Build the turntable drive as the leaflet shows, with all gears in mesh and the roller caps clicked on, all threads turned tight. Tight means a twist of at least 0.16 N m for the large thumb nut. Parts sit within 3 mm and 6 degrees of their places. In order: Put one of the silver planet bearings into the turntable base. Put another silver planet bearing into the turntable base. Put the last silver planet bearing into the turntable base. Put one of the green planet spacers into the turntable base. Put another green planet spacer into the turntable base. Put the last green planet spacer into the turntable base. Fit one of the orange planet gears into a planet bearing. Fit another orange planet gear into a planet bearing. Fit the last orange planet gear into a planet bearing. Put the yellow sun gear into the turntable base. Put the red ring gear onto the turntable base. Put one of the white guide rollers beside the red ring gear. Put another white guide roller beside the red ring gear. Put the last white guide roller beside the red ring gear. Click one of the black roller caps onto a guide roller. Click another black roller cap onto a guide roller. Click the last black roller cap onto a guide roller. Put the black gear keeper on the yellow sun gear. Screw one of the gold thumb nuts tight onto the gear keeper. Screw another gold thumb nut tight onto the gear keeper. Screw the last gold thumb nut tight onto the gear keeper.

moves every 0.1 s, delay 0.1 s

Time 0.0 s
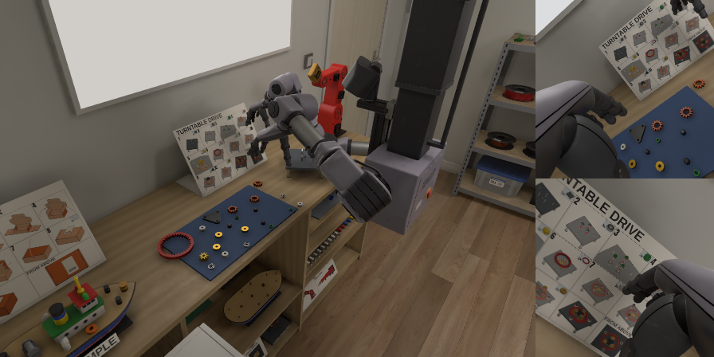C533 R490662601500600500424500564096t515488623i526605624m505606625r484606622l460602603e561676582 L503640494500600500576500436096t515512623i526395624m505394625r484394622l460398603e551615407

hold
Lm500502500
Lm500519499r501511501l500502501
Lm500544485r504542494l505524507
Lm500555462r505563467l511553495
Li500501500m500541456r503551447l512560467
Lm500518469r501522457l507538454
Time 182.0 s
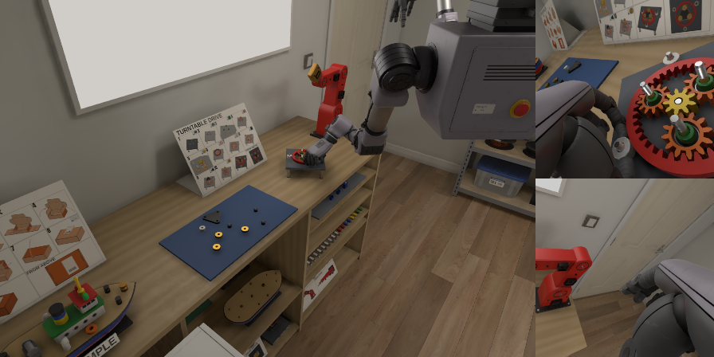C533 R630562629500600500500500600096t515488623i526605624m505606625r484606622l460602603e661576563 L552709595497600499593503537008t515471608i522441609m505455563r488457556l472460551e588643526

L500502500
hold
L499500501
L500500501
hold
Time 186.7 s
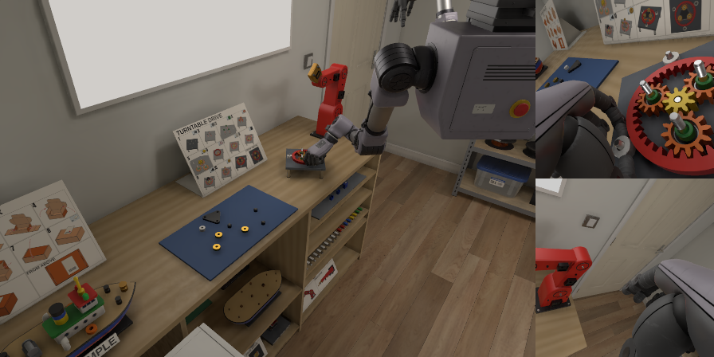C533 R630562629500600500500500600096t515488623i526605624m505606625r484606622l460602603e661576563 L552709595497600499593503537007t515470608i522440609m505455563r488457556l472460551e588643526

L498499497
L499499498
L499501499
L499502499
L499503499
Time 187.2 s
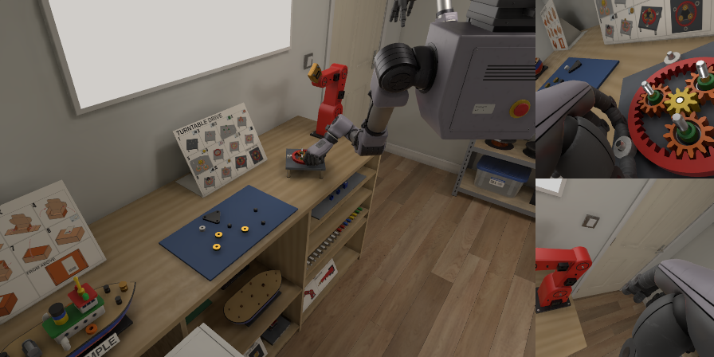C533 R630562629500600500500500600096t515488623i526605624m505606625r484606622l460602603e661576563 L552709594497600499593503537008t516471609i522441609m505455563r488457556l472460551e588643526

hold
L499503498
L499502497
L498501498
L499501499
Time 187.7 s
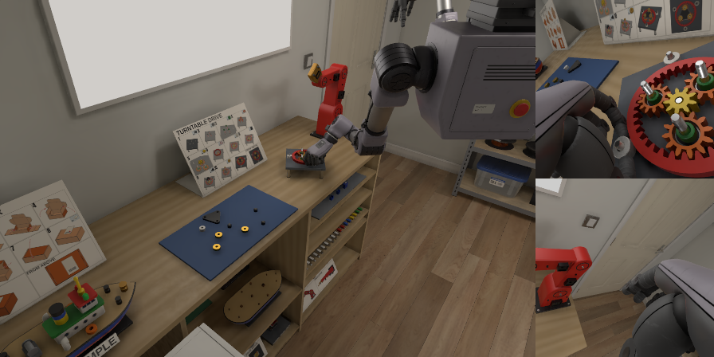C533 R630562629500600500500500600096t515488623i526605624m505606625r484606622l460602603e661576563 L552709594497600499593503537008t516471608i522441609m505455563r488457556l472460551e588643525

hold
hold
L499502499
hold
L497501499
L499500499
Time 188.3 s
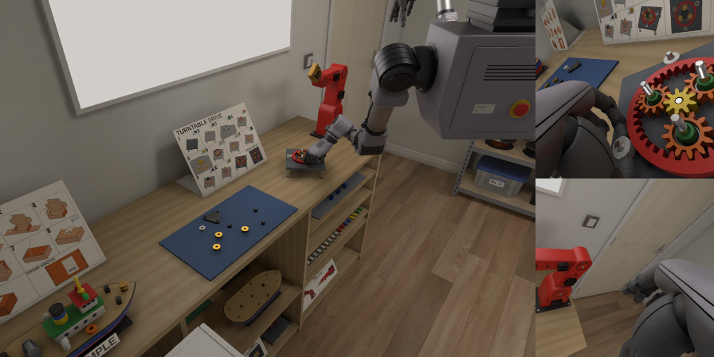C533 R630562629500600500500500600096t515488623i526605624m505606625r484606622l460602603e661576563 L552709595497600499593503537008t515471608i522441609m505455563r488457556l472460551e588643526

hold
L500501500
L500502500
hold
L499502499
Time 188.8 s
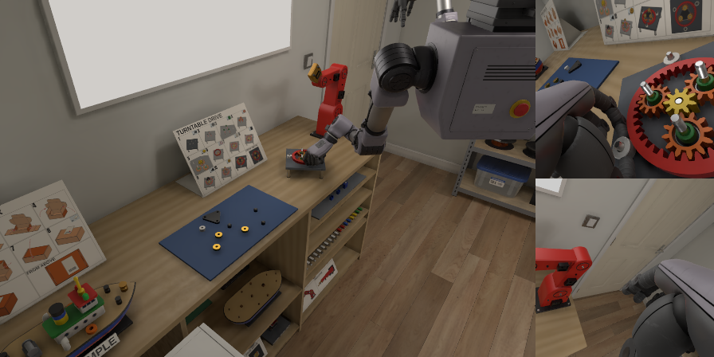C533 R630562629500600500500500600096t515488623i526605624m505606625r484606622l460602603e661576563 L552709595496600499593504537008t515471608i522441609m505455563r488457556l472460551e588643526

L498501501
L499500501
hold
L499499501
hold
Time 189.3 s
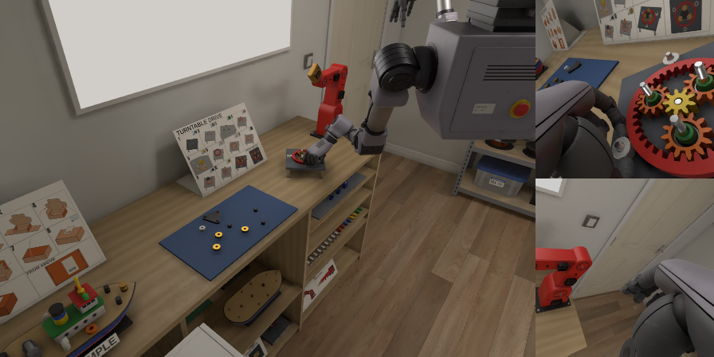C533 R630562629500600500500500600096t515488623i526605624m505606625r484606622l460602603e661576563 L552709595497600499593504537008t515471608i522441609m505455563r488457556l472460551e588642526

L500500500
hold
L500501500
L500502500
hold
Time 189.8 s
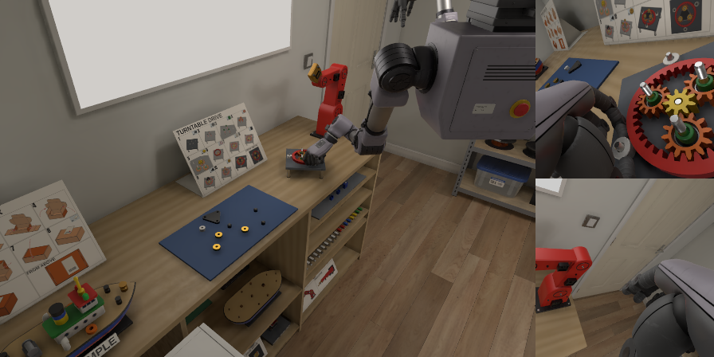C533 R630562629500600500500500600096t515488623i526605624m505606625r484606622l460602603e661576563 L552709595496600499593504537008t515471608i522441609m505455563r488457556l472460551e588642526

hold
L500500500
hold
Lt503493498i500505498
hold
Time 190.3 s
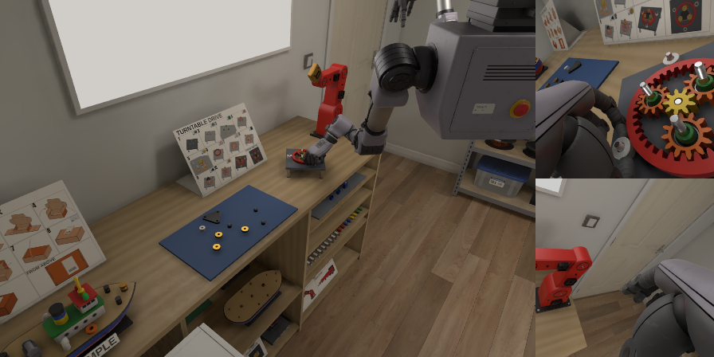C533 R630562629500600500500500600096t515488623i526605624m505606625r484606622l460602603e661576563 L552709595496600499593504537008t515471608i522441609m505455563r488457556l472460551e588642526

Lt502496498i500503498
Lt500499500i500501500
Lt499501500i500500499
hold
Lt500501500i500499499
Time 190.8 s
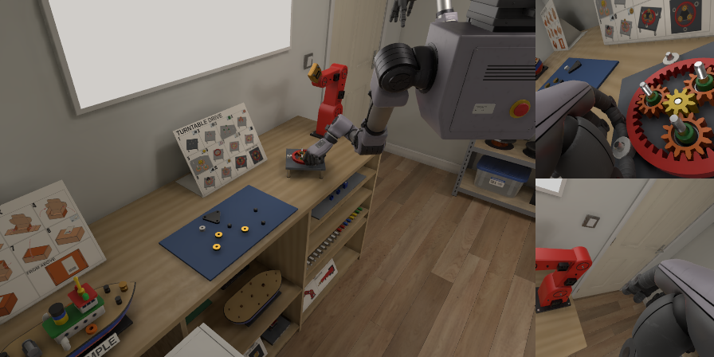C533 R630562629500600500500500600096t515488623i526605624m505606625r484606622l460602603e661576563 L552709595496600499593504537009t515471608i522440610m505455563r488457556l472460551e588642526

Lt500502500i500499500
Lt500505500i500496500
Lt501505500i501494500m500501504r500501504l500501503
Lt501504500m500502507r500503506l500501504
Li500497501m500502508r500503507l500501504
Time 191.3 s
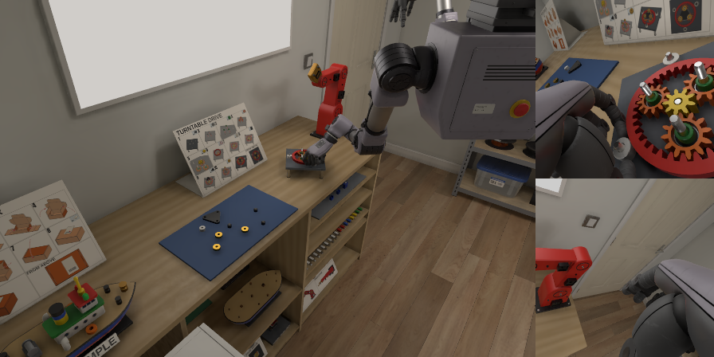C533 R630562629500600500500500600096t515488623i526605624m505606625r484606622l460602603e661576563 L552709595496600499593504537015t515476608i522436609m505456564r488458556l472460552e588642526

L500498500t501500501m500500506r500501506l500501504
L500491500t500498500m500499504r500500504l500501504
L500484500m500499503l500501503
L500477500t500497500r500500501l500501502
L498474498t500499500i500499500r500500501
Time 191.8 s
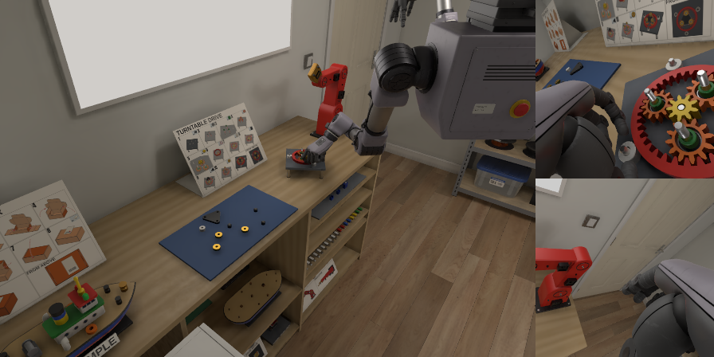C533 R630562629500600500500500600096t515488623i526605624m505606625r484606622l460602603e661576563 L552705595496600499593504537017t515476608i523433610m505456573r489460565l473462558e588643525

L492475493
L483481486t500501500
L469490474
L458497464
L452501458500500499500
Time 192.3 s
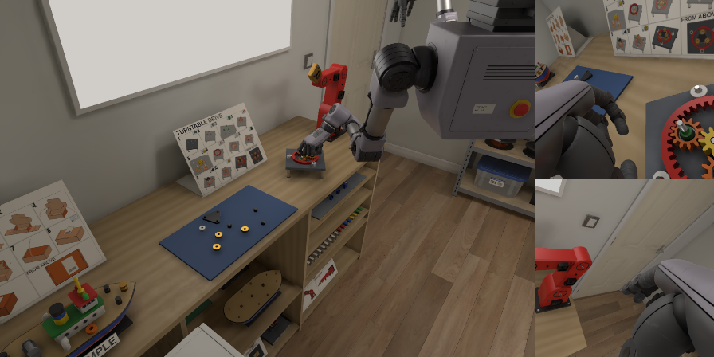C533 R630562629500600500500500600096t515488623i526605624m505606625r484606622l460602603e661576563 L544694589497600499593503537017t515476608i523432610m505456574r489460566l473462559e584647518

L451503459
L449504458
L449506457
L451508457
L452509458
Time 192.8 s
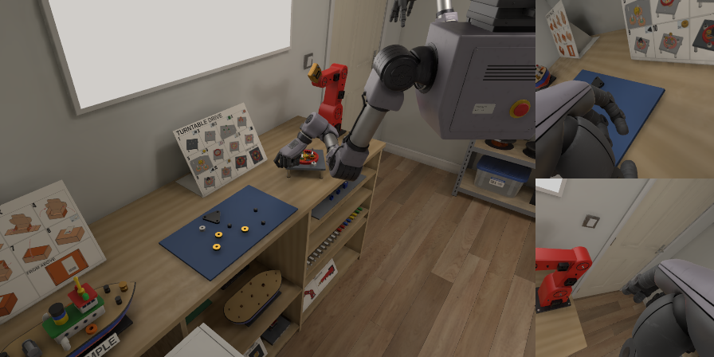C533 R630562629500600500500500600096t515488623i526605624m505606625r484606622l460602603e661576563 L517696566497600500593502537017t515476608i523432610m505456574r489460566l473462559e560650496

L451510458500500499500
L451510459
L451510459
L451511458
L451510457
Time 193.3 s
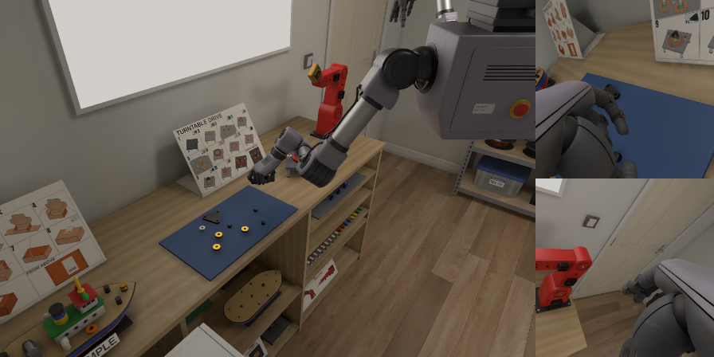C533 R630562629500600500500500600096t515488623i526605624m505606625r484606622l460602603e661576563 L491702544498600500593502537017t515476608i523432610m505456574r489460566l473462559e534638475

L451510457
L452510459500500499500
L450511457
L450510458
L452510459
